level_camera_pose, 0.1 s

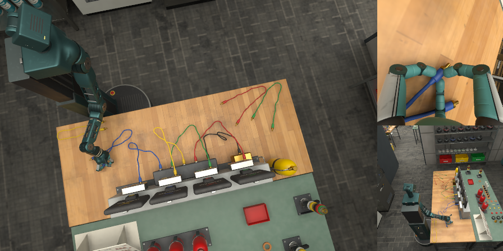R -583 1475 -73, -18 80 -57, -95 -30 -12, 18, tips 0 -18 135, 14 8 133, -15 9 134. Base. Camera 1482, 0 99 14, 100 0 0
R354869232482580443405470488018t500500500i500500500m500500500 B500500500

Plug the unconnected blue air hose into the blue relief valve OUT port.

R354868232482580443405470488002t500503498i497498498m505497497
